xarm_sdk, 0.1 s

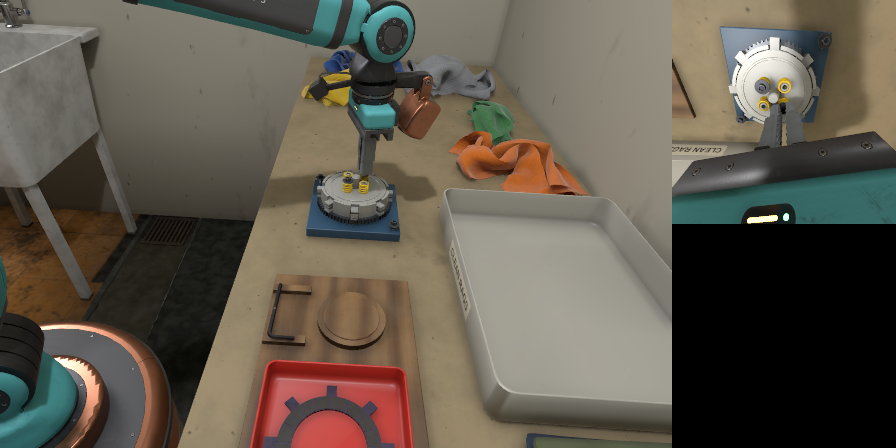R 719 7 95, 0 1 -100, 16 99 1, 8. Camera 421 -573 460, 31 73 -61, 93 -37 4
arm.set_servo_cartesian([718.8, 6.9, 95.2, 179.6, -0.2, 171.0])
arm.set_gripper_position(59)

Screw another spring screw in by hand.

arm.set_servo_cartesian([718.7, 6.9, 95.1, 180.2, -0.1, 136.5])
arm.set_gripper_position(2)
